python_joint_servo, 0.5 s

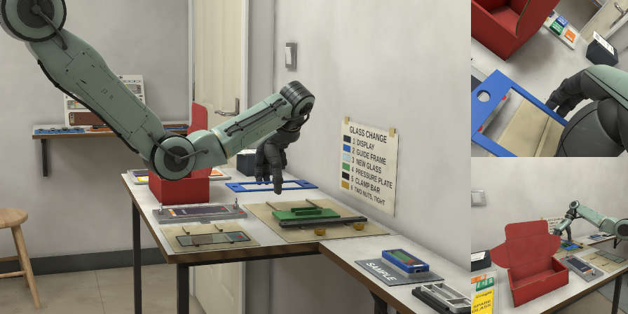R joints -9 37 79 38 -105 -68, 656 217 924, 1 0 -100, 0 100 0, 90, tips 19 2 149, 31 110 150, 8 111 150, -13 52 67. Torso joints 627. Camera 92 -1307 1288, 29 94 -18, 96 -29 1
arm.servo_j([-0.155, 0.648, 1.370, 0.663, -1.825, -1.180])
arm.gripper.move(0.090)
arm.move_thumb(0.019, 0.002, 0.149)
arm.move_index(0.031, 0.110, 0.150)
arm.move_middle(0.008, 0.111, 0.150)
arm.move_ring(-0.013, 0.052, 0.067)
torso.move(0.627)

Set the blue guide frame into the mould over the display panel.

arm.servo_j([-0.186, 0.387, 1.820, 0.695, -1.971, -1.033])
arm.gripper.move(0.075)
arm.move_thumb(0.019, 0.012, 0.149)
arm.move_index(0.030, 0.104, 0.150)
arm.move_middle(0.008, 0.108, 0.150)
